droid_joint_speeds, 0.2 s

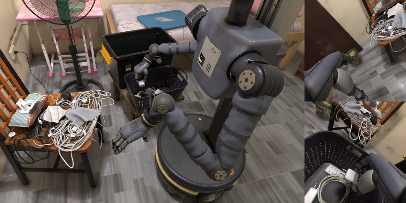R joints -41 27 31 109 66 -54 -35, 279 -428 451, -2 12 -99, 98 18 0, 17, tips 15 25 125, 14 68 126, 7 45 62, -10 43 56, -22 41 51. L joints 16 19 -22 132 9 -104 30, 456 160 645, 0 0 -100, -100 0 0, 96, tips 15 12 123, 21 -106 124, 4 -106 125, -13 -107 122, -28 -104 102. Torso joints 431. Camera 540 626 1317, -23 -69 -69, -96 26 6

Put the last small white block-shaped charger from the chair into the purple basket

[0.01, -0.32, -0.24, -0.49, 0.02, 0.55, -0.61, 0.98, 0.000, 0.000, 0.000, 0.000, 0.000, 0.000, 0.000, 0.000, 0.000, 0.000, 0.000, 0.000, 0.000, 0.000, 0.000, 0.00, 0.00, 0.00, 0.00, 0.00, 0.00, 0.00, 0.00, 0.000, 0.000, 0.000, 0.000, 0.000, 0.000, 0.000, 0.000, 0.000, 0.000, 0.000, 0.000, 0.000, 0.000, 0.000, 0.000]
